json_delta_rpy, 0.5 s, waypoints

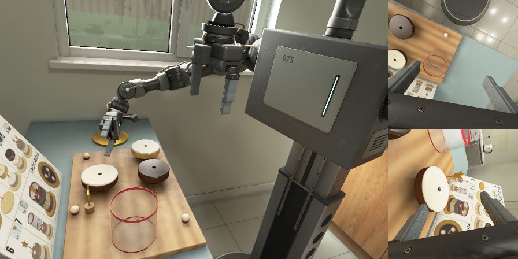R 525 -436 148, 47 82 -33, 16 28 95, 91. L 383 -53 449, 0 0 -100, 0 100 0, 110. Base. Camera 695 352 615, -52 -74 -43, -84 52 12

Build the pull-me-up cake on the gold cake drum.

{"right": {"position": {"x": 10.1, "y": 19.8, "z": -55.9}, "rotation": {"roll": -0.1, "pitch": 0.1, "yaw": 0.0}}, "left": {"position": {"x": 0.3, "y": 0.0, "z": -0.1}}}
